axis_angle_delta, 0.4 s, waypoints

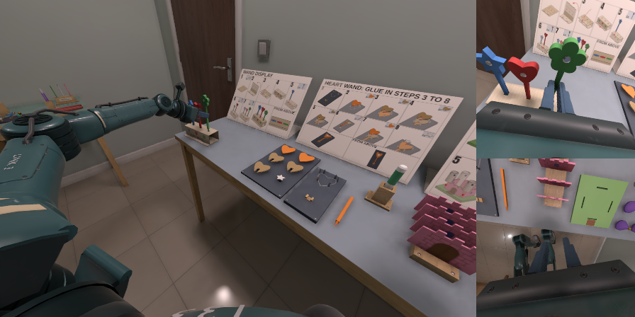R 368 -280 230, -1 1 -100, 0 -100 -1, 29. L 688 471 136, 88 -20 -44, -23 -97 0, 7. Base. Head 25 36. Camera 109 37 411, 73 34 -59, 42 -91 0

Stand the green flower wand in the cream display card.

right position: 0.0 0.0 0.0
left position: 0.0 0.0 -3.0; rotation: 0.08 0.25 0.97 0.1; gripper: 0.0
base: 0.0 0.0 0.0
